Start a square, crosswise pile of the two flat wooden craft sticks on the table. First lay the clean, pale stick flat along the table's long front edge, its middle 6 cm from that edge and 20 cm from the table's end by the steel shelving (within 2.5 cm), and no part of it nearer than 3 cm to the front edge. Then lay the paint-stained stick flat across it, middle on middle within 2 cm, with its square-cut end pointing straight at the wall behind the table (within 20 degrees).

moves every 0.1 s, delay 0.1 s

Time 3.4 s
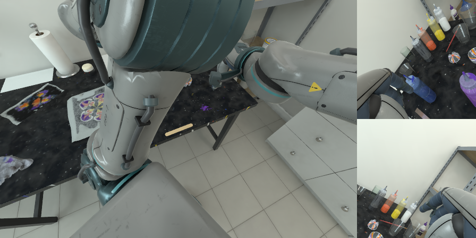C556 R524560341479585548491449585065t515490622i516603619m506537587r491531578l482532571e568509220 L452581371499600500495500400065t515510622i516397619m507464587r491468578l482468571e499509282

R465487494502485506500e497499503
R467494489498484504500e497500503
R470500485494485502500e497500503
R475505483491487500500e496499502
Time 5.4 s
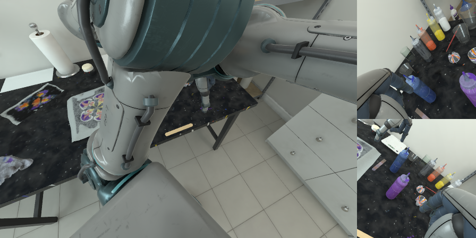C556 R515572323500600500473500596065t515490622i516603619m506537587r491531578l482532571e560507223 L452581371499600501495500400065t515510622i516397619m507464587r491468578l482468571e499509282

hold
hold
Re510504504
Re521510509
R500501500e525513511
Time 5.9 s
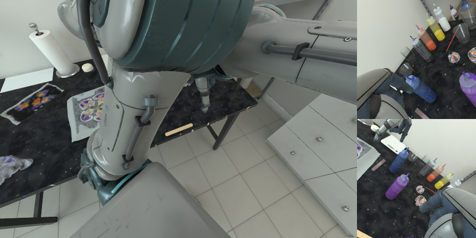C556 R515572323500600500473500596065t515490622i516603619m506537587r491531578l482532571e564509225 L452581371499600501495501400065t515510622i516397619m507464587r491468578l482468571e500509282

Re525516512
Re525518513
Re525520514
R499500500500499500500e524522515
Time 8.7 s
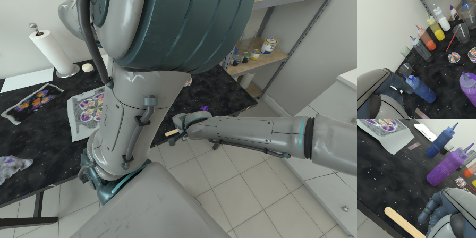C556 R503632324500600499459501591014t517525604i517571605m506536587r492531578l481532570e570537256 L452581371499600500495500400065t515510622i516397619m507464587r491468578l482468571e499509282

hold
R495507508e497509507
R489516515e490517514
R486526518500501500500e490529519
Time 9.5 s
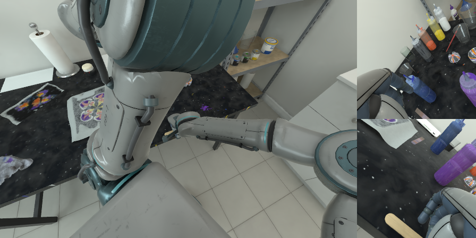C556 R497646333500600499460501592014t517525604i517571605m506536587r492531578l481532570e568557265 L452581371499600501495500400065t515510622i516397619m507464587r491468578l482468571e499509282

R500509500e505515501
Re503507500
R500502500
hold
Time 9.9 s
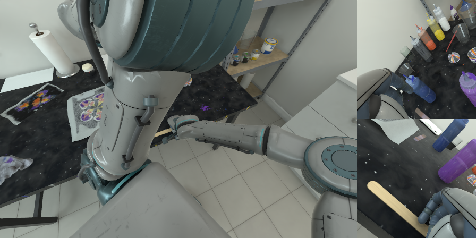C556 R496649333500600500460500592014t517525604i517570605m506536587r492531578l481532570e570561266 L452581371499600501495501400065t515510622i516397619m507464587r491468578l482468571e499509282

hold
R500498499
R499494499i500501501
R495488500
R489486499500501501500
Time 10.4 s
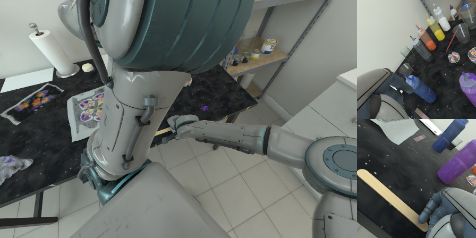C556 R496647333500600500460500592014t517525604i517571605m506536587r492531578l481532570e569559266 L452581371499600500495500400065t515510622i516397619m507464587r491468578l482468571e499509282

R480491498499501502500e493502503
R474498497499501503500e493517506
R473503497499502503500e494524506
R477507498499502502500e492526506
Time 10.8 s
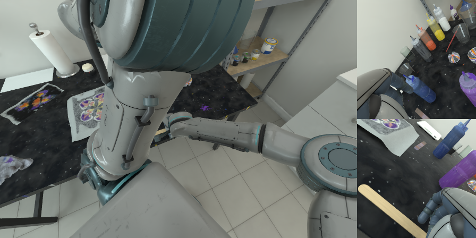C556 R487644332497600498462500592014t517525604i517571606m506536587r492531578l481532570e566565268 L452581371499600501495501400065t515510622i516397619m507464587r491468578l482468571e499509282

R485510499e496523503
R494511500500500501500e500520501
R499511500e501514501
R500509500e502512499
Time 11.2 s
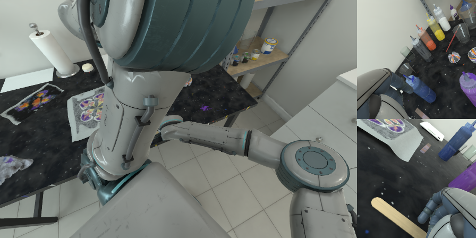C556 R482649332495600498463501593014t517525604i517571606m506536587r492531578l481532570e565573269 L452581371499600500495500400065t515510622i516397619m507464587r491468578l482468571e499509282

Re502508499
R500503499
hold
hold
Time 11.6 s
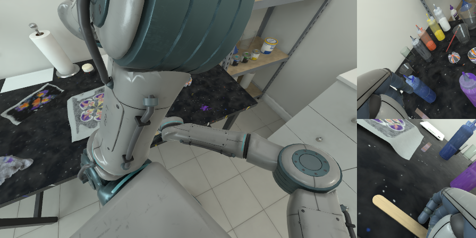C556 R481650332495600498463500593014t517525604i517570605m506536587r492531578l481532570e566575269 L452581371499600501495501400065t515510622i516397619m507464587r491468578l482468571e499509282

R499502502
R498501505t500505501i500496501
R498501505i500496501
Rt500504500i500496500
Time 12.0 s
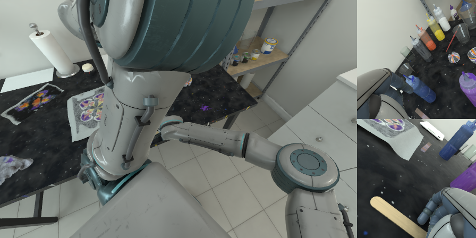C556 R481650334495600498463500593008t517528604i518566605m506536587r492531578l481532570e564575269 L452581371499600501495500400065t515510622i516397619m507464587r491468578l482468571e499509282

Rt500503500i501496500
R500501499i501496500
Rt500502500i500496500
Rt500503500i500496500
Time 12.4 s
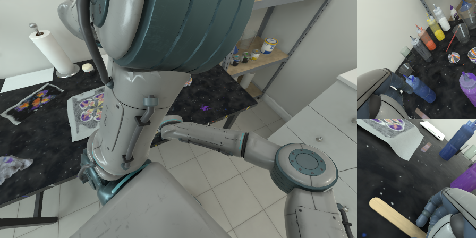C556 R481650334495600498463500593003t517531604i519562604m506536587r492531578l481532570e564575269 L452581371499600501495500400065t515510622i516397619m507464587r491468578l482468571e499509282

R500501500i500495499
Rt500504500
Rt500500499i500499499
Rt501503498i501497498m500499498r500500498l501500499
Rt501504497i501495497m500498496r500499496l502499496
Rm500498496
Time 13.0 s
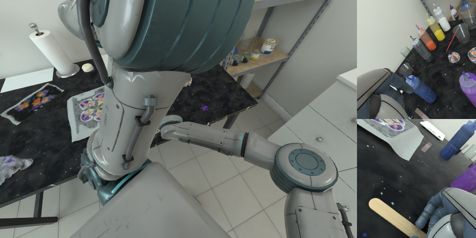C556 R481650333495600498463500593000t518533604i519560604m506536586r492531577l482532570e564575269 L452581371499600501495500400065t515510622i516397619m507464587r491468578l482468571e499509282

Rt500505497i501494497m500498496r500499496l502500496
Rm500498496r500499496l502500496
Rm500498496r500499496l501500496
Rm500499496r500499496l501499496
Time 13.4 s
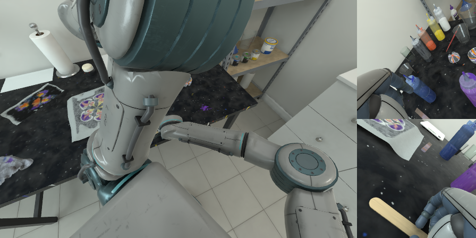C556 R481650333495600498463500593000t518533604i519561604m506533581r492530573l484531564e564575269 L452581371499600501495501400065t515510622i516397619m507464587r491468578l482468571e499509282

Rm500499496r500499496l500499496
R500500500m500499496r500499496l500500496
Rm500499496r500499496
R500499501m500499496r500499496
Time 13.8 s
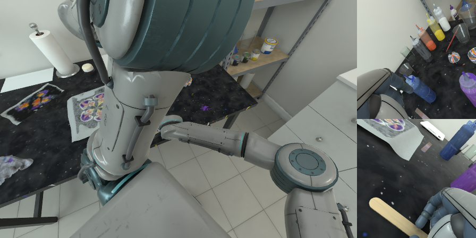C556 R481650333495600498463500593000t518533604i519561604m507532576r492528568l483531559e564575269 L452581371499600501495500400065t515510622i516397619m507464587r491468578l482468571e499509282

R500498501
R500497500m500500497r500500497l501500499
R500497500
R500494500
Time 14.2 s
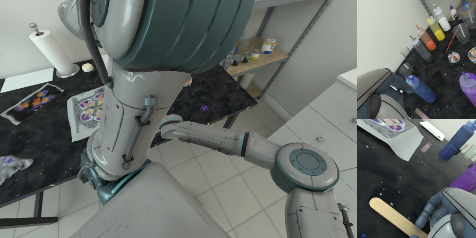C556 R481649333495600498463500593000t518534604i519561604m507531572r492528566l483531557e564575269 L452581371499600501495500400065t515510622i516397619m507464587r491468578l482468571e499509282

R500491500m500501498r500501498
R500488500
R500486500
R500491500
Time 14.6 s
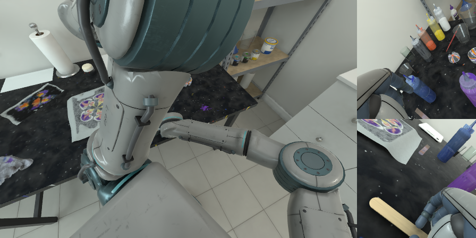C556 R481644333495600498463500593000t518534604i519561604m507532570r492528565l484531556e565572269 L452581371499600501495500400065t515510622i516397619m507464587r491468578l482468571e499509282

hold
hold
R505494506
R512488513e506500498
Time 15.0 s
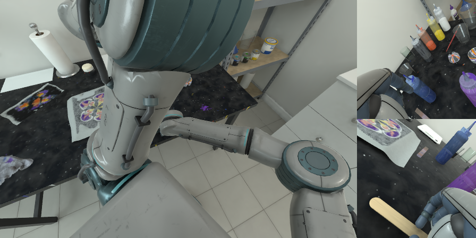C556 R481643334495600498463500593000t518534604i519561604m507532570r492529565l484531556e565571269 L452581371499600500495500400065t515510622i516397619m507464587r491468578l482468571e499509282

R523487521e511502496
R533490527e513503495
R538492529500499500500e512502495
R541494529e514506494
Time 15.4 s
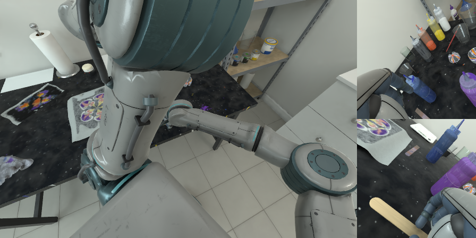C556 R493638343495600498463501593000t518534604i519561604m507532570r492529565l484531556e570572267 L452581371499600500495500400065t515510622i516397619m507464587r491468578l482468571e499509282

R543495527e513507495
R544497525500499500500e511508495
R545499523e510510495
R545499521e508511496
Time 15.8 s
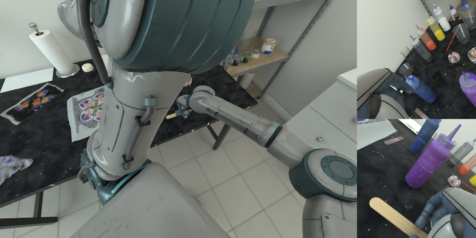C556 R512635355495600497461501592000t518534604i519561604m507532570r492529565l484531556e575575264 L452580371499600500495500400065t515510622i516397619m507464587r491468578l482468571e499509282

R547501520501500500500e508512495
R546503518501499500500
R547504517
R548504517
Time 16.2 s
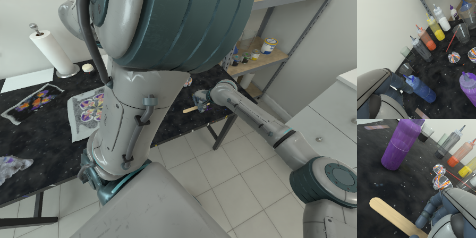C556 R532637363495600498460500592000t518534604i519561604m507532570r492529565l484531556e578580263 L452581371499600501495500400065t515510622i516397619m507464587r491468578l482468571e499509282

R547507515
R545510513e492513503
R540515511501499500500
R533519509
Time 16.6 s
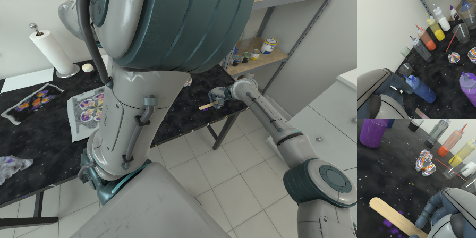C556 R553641369495600497460500592000t518534604i519561604m507532570r492529565l484531556e574585264 L452581371499600501495501400065t515510622i516397619m507464587r491468578l482468571e499509282

R521519505
R510516502500500499500
R505512502
R502508501
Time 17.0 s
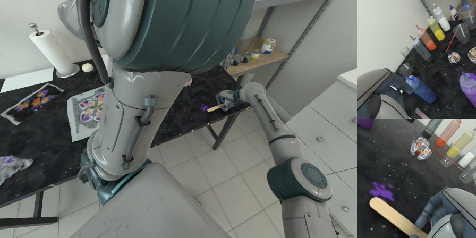C556 R561648370495600498459500591000t518534604i519561604m507532570r492529565l484531556e567588266 L452581371499600501495501400065t515510622i516397619m507464587r491468578l482468571e499509282

R500504500
hold
hold
R500502501
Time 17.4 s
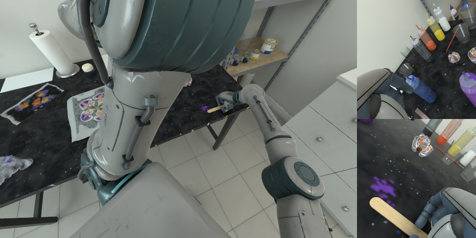C556 R561650370495600498459500591000t518534604i519561604m507532570r492529565l484531556e567588266 L452581371499600501495500400065t515510622i516397619m507464587r491468578l482468571e499509282

R500504501
hold
hold
hold
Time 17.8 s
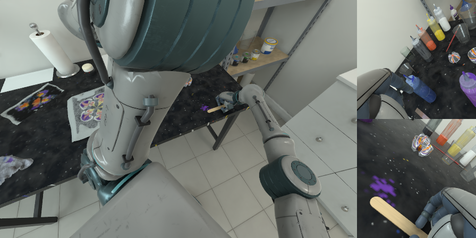C556 R561651371495600498459500591000t518534604i519561604m507532570r492529565l484531556e566588267 L452581371499600501495501400065t515510622i516397619m507464587r491468578l482468571e499509282

R501500500
R502498501500500499500
R506497503501500496500
R509497504503500494500t499504497i501493496r499500498
R508501504503500495500
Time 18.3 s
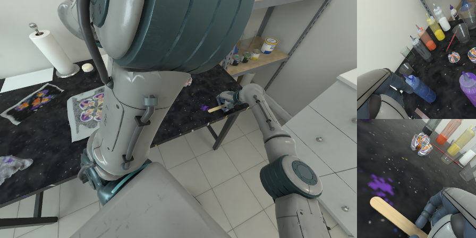C556 R563650371499600499459501591000t518534604i519561604m507532570r492529565l484531556e567587267 L452581371499600500495500400065t515510622i516397619m507464587r491468578l482468571e499509282

R506504503501500497500
hold
hold
hold
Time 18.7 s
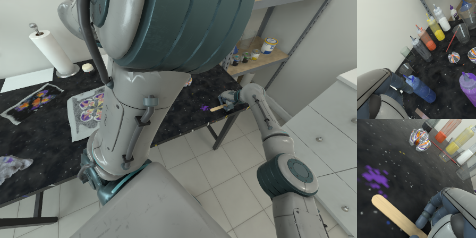C556 R565650372503600501459501591000t518533605i519561604m507532570r492528564l483531556e564587268 L452581371499600501495500400065t515510622i516397619m507464587r491468578l482468571e500509282

hold
hold
Rt499503498i501495498l500500501 L496506504500504499500t500494500i500505502e494498509
Rt500501499i501498499r500500499l500500501 L492513507500508499500t500488500i499511503e488497520
Rt500499500i500501500r500500501l501500500 L488521511500512499500t500488500i499511503e481498529
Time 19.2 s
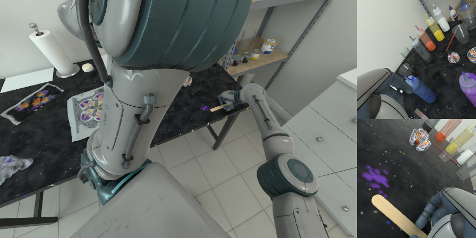C556 R565650373503600501459501591000t518533605i519561604m507532570r492528564l483531556e563587268 L451583372500600501491501400061t515507622i516399619m507464587r491468578l482468571e497508287

Rt500496500i499503500r500500501l501500500 L485525514500515498500t500490499i499510500e475500536
Rt500494500i499506501r500500499 L484526515500516498500t500490491i500512489e472503539
R500499500t500493501i499508501m500500503r500501505l500499504 L483526515500516498500t500489486i501513483e471506539
R500496500t500497500i499507502m500502511r500501506l499500508 L484526514499516498500t501489486i502510485e469509537
